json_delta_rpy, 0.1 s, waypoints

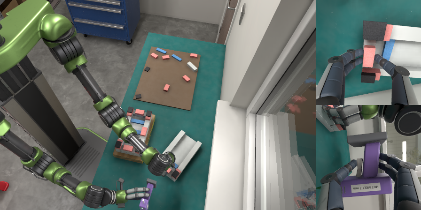R 706 -51 158, 78 63 0, 0 0 100, 47, tips 0 -34 145, 12 32 147, -12 28 146. L 706 129 60, 0 -1 -100, 9 100 -1, 23, tips 0 21 145, 12 -19 146, -12 -19 146. Base. Camera 876 -231 1302, -29 46 -84, 84 54 1

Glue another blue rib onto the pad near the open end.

{"right": {"position": {"x": -0.1, "y": 0.0, "z": 0.5}, "rotation": {"roll": -0.4, "pitch": 0.2, "yaw": 0.1}, "grip": 0.25, "thumb": {"thumb_x": 0.0, "thumb_y": 6.1, "thumb_z": -0.9}, "index": {"index_x": 0.0, "index_y": -3.7, "index_z": -1.2}, "middle": {"middle_x": 0.0, "middle_y": -3.5, "middle_z": -0.2}}, "left": {"position": {"x": 0.0, "y": 0.0, "z": -0.1}, "grip": 0.30, "thumb": {"thumb_x": 0.0, "thumb_y": 7.6, "thumb_z": 0.0}, "index": {"index_x": 0.0, "index_y": -8.6, "index_z": 0.0}, "middle": {"middle_x": 0.0, "middle_y": -7.9, "middle_z": 0.0}}, "base": {"forward": 0.1, "left": -0.4, "turn_left": 0.0}}
